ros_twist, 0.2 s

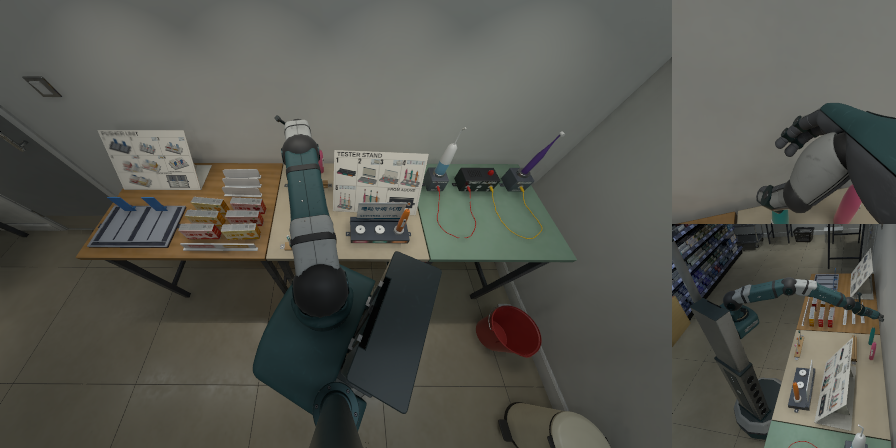R 590 -655 247, 65 -5 -76, -7 -100 0, 50, tips 15 14 124, 24 79 126, 6 80 126. Base. Head -64 57. Camera -29 110 936, 24 -48 -84, -90 -44 0

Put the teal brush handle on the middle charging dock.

twist: {linear: {x: 0.000, y: 0.000, z: -0.079}, angular: {x: 0.00, y: 0.00, z: 0.00}}
gripper: {position: 0.050}
thumb: {thumb_x: 0.000, thumb_y: 0.000, thumb_z: 0.000}
index: {index_x: 0.000, index_y: 0.000, index_z: 0.000}
middle: {middle_x: 0.000, middle_y: 0.000, middle_z: 0.000}
cmd_vel: {linear: {x: 0.000, y: 0.000}, angular: {z: 0.00}}
head: {pan: 0.00, tilt: 0.00}
